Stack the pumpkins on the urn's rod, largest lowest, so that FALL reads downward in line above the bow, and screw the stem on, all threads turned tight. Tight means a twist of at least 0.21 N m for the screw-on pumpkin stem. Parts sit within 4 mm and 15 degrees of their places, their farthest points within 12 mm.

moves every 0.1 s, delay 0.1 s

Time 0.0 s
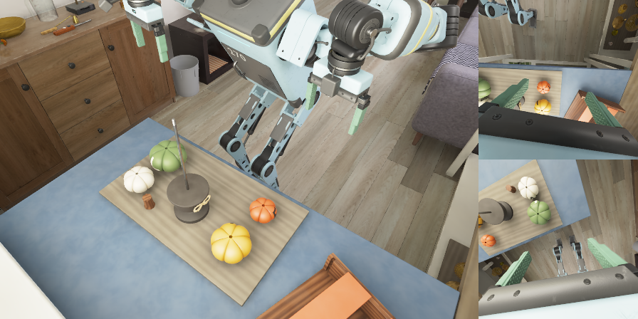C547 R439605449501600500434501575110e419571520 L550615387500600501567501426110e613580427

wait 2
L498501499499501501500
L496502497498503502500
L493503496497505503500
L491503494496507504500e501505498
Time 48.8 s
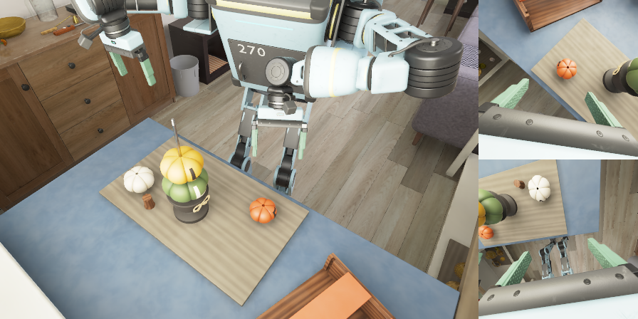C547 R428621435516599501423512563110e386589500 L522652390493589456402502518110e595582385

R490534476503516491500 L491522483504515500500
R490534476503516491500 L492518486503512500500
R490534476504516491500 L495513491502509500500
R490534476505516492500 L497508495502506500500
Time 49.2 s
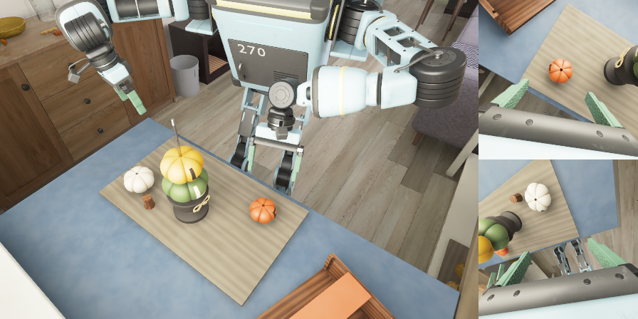C547 R423636424530595501443517580110e386595497 L519660384486591462407501536110e598586385

R490534476505516492500 L498504497
R490534475506516491500
R490533476506515491500
R490534476507515491500
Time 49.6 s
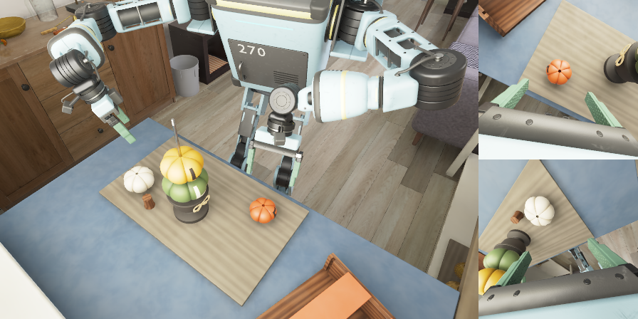C547 R419651413542591502465514593110e389602489 L518661383485592463408500538110e599587385

R490534476507515492500
R491533476508514492500
R491531478508513492500
R492527481507511493500
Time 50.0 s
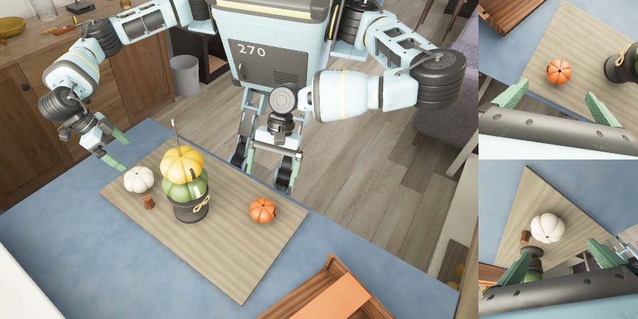C547 R415665403554584502487506599110e395610478 L518661383485592463408500538110e599587385

R494520486505508495500
R497512492503505498500
R498505496
R499501498500501500500
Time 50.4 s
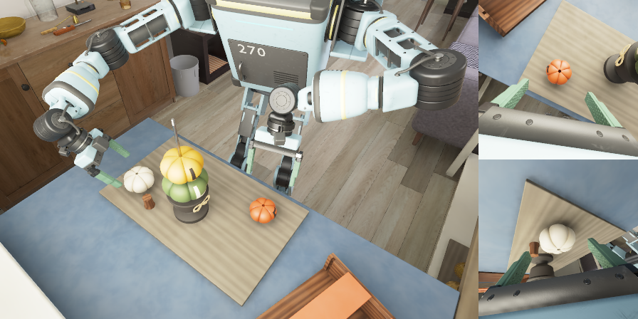C547 R413671399558582502496500600110e399613472 L518661383485592463408500538110e599587385

R499500499
hold
hold
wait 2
R503504500
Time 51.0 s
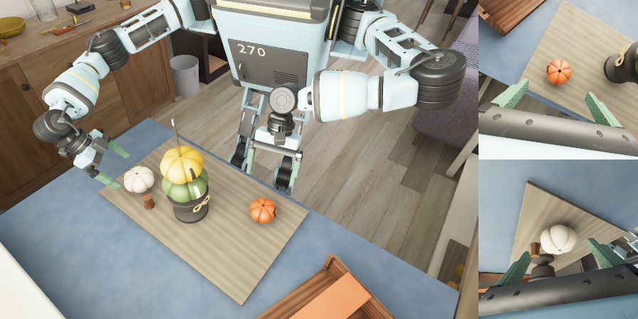C547 R413671399558582502496501600110e399613472 L518661383485592463408500538110e599587385

R507509500
R513518500
R517523501
R516523501501500500500
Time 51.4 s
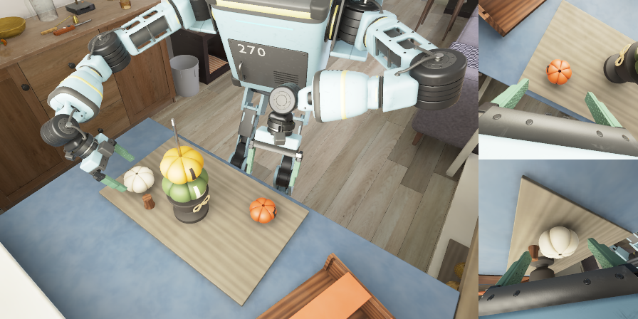C547 R418678399558582502496501600110e400617472 L518661383485592463408500538110e599587385

R513518500
R509513500
R506509500
R503504500
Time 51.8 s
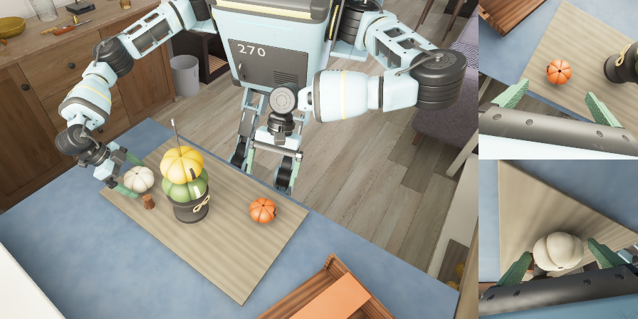C547 R422684399558582503496500600110e401619472 L518661383485592463408500538110e599587385

hold
hold
R500500500500500500491
hold
R500500500500500500491
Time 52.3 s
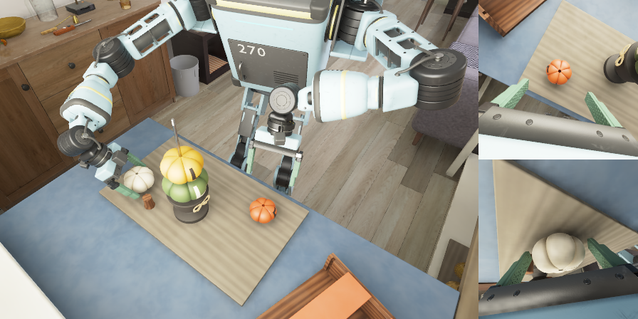C547 R423684399558582502496500600102e401620472 L518661383485592463408500538110e599587385

R500500500500500500491
hold
R500500500500500500491
hold
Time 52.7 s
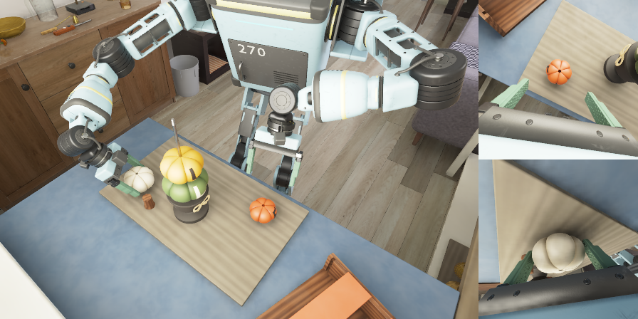C547 R423684399558582502496500600088e401620472 L518661383485592463408500538110e599587385

hold
hold
R500500500500500500491
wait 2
R500493499500502500500
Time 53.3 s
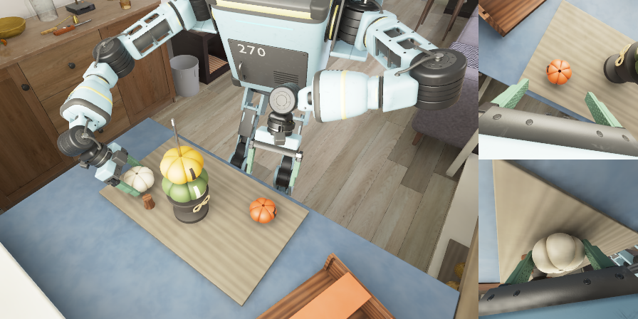C547 R423684399558582502496500600088e401620472 L518661383485592463408500538110e599587385

R501484499500504501500
R502470498500508501500
R504459498500512501500e484479516
R505450497500516501500
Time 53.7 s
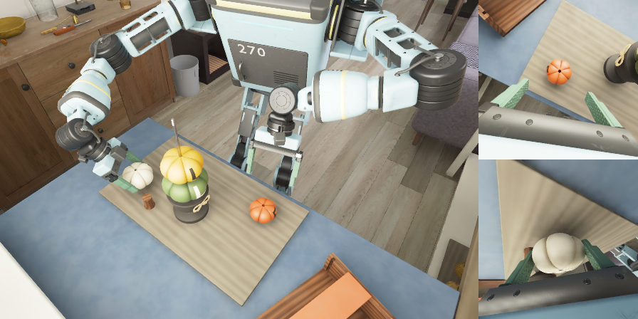C547 R423675399557582497505500600088e397614477 L518661383485592463408500538110e599587385

R506447496501518502500
R507450495501518503500
R508452494501519503500
R508455495501520503500
